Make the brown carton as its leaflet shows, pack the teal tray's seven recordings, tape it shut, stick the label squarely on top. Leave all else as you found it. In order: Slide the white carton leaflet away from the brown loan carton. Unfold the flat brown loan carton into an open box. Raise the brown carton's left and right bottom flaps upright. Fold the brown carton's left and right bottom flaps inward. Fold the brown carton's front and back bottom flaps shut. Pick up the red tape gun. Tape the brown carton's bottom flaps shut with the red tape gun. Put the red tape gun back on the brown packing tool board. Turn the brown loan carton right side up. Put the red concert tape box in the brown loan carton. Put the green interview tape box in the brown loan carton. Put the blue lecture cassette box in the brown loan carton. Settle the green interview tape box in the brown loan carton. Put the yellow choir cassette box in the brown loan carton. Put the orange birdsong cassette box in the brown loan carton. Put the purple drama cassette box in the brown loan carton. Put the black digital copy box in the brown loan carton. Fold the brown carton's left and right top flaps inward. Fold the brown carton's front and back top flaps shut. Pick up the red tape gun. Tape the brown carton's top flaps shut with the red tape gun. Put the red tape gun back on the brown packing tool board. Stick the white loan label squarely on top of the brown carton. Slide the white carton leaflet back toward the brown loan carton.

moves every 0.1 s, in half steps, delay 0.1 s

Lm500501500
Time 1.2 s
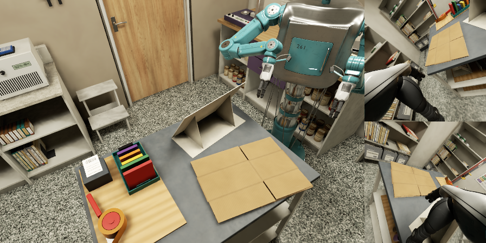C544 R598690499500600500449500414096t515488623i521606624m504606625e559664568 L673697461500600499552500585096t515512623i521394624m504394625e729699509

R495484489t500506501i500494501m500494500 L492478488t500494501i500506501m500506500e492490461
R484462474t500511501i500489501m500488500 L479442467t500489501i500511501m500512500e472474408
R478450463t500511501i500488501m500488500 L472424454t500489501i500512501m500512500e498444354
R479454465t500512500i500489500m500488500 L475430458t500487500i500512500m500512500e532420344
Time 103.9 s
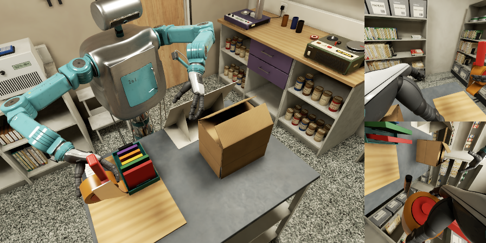C544 R422658344536549421586514548096t517490623i522610620m505609625e333636416 L493638408444575463445500583096t515512623i521396625m504394625e519615517

R498462488462482499500
R499484496
hold
hold
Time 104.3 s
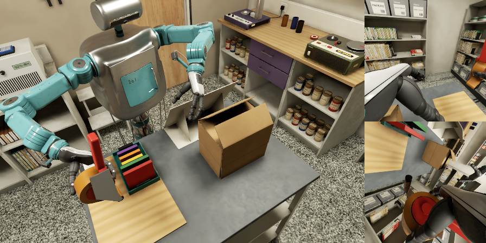C544 R422651342545531416581525553096t517490623i522610620m505609625e331635417 L493638407444575463445500583096t515512623i521396625m504394625e519615517

Rt496531502
B500502499
B501509498
B503518497
L506500505498500501500 B505527496
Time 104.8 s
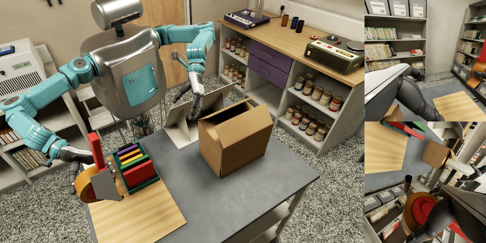C544 R423652343545531416581525553096t517490623i522610620m505609625e332635418 L494638408444575464445500584096t515512623i521396625m504394625e520615517

R506496505498500501500 B506536494
B507544492
B508550491
B509556490
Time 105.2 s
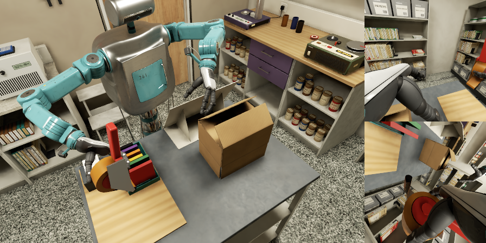C544 R433652352543531415582526551096t516490623i522610620m505609625e343635428 L506638416444574464447500585096t515512623i521396625m504394625e533615524

B510561489
Rt496530502m500474502 B511565488
B511567488
B511568487
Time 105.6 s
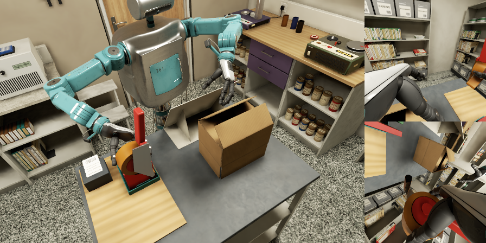C544 R450651367540531414584526548096t516490623i522610620m505609625e361635445 L525638429442574466450500586096t515512623i521396625m504394625e554615535

B511567487
B511566488
B510563489
B509559489
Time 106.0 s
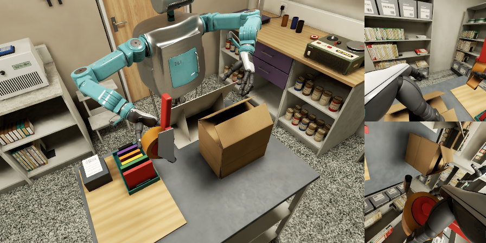C544 R469651383537531412586526545096t516490623i522610620m505609625e383635464 L546638441441574468453500588096t515512623i521396625m504394625e579615546

B509554490
B508548491
B507540493
B505532494
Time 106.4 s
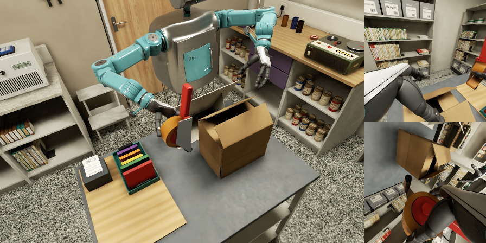C544 R484651394534531411587526542096t516490623i522610620m505609625e401635479 L563638450440574470456500590096t515512623i521396625m504394625e600615555

B504524496
B502515497
hold
hold
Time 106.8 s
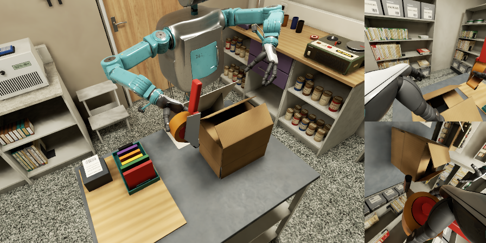C544 R490651399533531411587526541096t516490623i522610620m505609625e410635485 L570638454440574471457500590096t515512623i521396625m504394625e610615558

hold
Rt497529502i500479505m499473501
hold
hold
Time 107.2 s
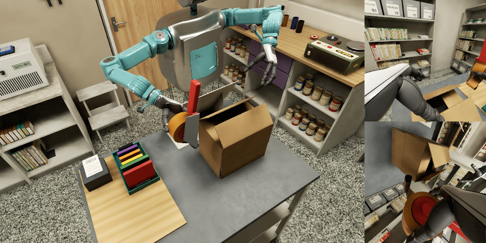C544 R489651398533531411587526541096t516490623i523610620m505609625e410635485 L569638454440574471457500590096t515512623i521396625m504394625e610615558

hold
hold
hold
hold
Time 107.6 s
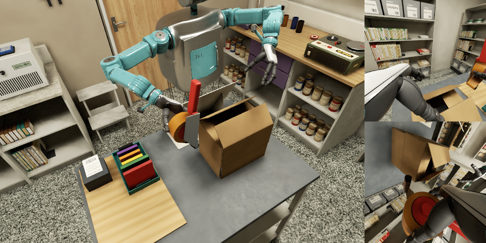C544 R490651398533531411587526541096t516490623i523610620m505609625e410635485 L569638454440574471457500590096t515512623i521396625m504394625e610615558

hold
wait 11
Rt498529502i498479505m499472501
hold
hold
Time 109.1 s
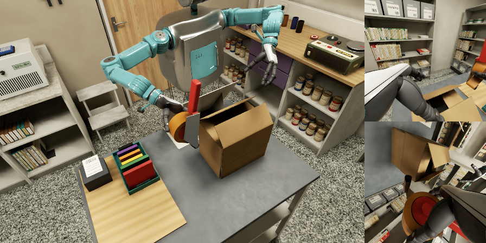C544 R490651398533531411587526541096t516490623i523610620m505609625e410635485 L569638454440574471457500590096t515512623i521396625m504394625e610615558

hold
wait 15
R506512519499502498500 L503534497
R514528538499504498500 L506568494500498500500
R517538549498504499500 L508588493
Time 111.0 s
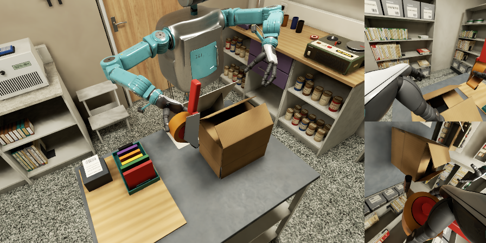C544 R490652399533531411588526541096t516490623i522610620m505609625e409635486 L569640453440574471457500590096t515512623i521396625m504394625e610616558

R518536547497504497500 L509586495
R518540540499502496500 L509588495500498500500e506540500
R519544534502500493500 L507586496e501534496
R518550526504500493500 L503586497
